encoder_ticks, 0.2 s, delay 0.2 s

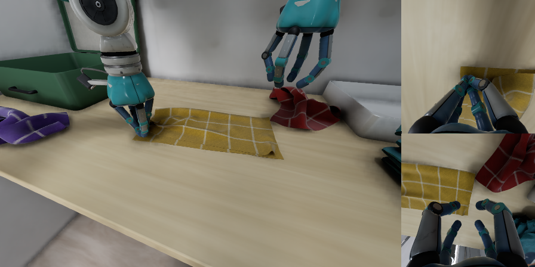R joints 98 50 -91 99 -78 76 22, 467 -157 931, 0 0 -100, -71 -70 0, 42, tips 0 -28 123, 28 0 123, 0 27 124, -28 0 123. L joints 105 40 -118 103 -78 48 114, 434 148 822, 1 0 -100, 77 64 1, 0, tips 0 6 125, 4 0 127, 0 -6 127, -4 0 127. Torso joints 403. Base. Head 2 36. Camera 165 3 1010, 81 3 -59, 4 -100 0
3166,2617,1011,3177,1163,2908,2295,42,0,-28,123,28,0,123,0,27,124,-28,0,123,3243,2506,702,3225,1158,2599,3345,0,0,6,125,4,0,127,0,-6,127,-4,0,127,403,0,0,2048,2071,2457

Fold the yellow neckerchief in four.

3166,2617,1011,3177,1163,2908,2295,42,0,-28,123,28,0,123,0,27,124,-28,0,123,3259,2523,709,3241,1168,2611,3341,0,0,-26,99,-43,0,84,0,39,84,43,0,83,403,0,0,2048,2071,2457
